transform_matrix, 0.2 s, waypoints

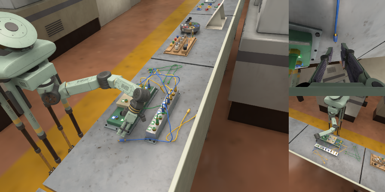R 766 -48 69, -38 -44 -81, 42 -86 27, 24. Base. Camera 1255 -608 893, -39 67 -63, 90 43 -9
matrix: 0.823 0.425 -0.378 0.766 0.241 -0.863 -0.444 -0.048 -0.515 0.274 -0.812 0.069; gripper: 0.024
base: 0.000 0.000 0.000

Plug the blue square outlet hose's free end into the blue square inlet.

matrix: 0.829 0.417 -0.372 0.766 0.242 -0.868 -0.434 -0.048 -0.504 0.270 -0.821 0.066
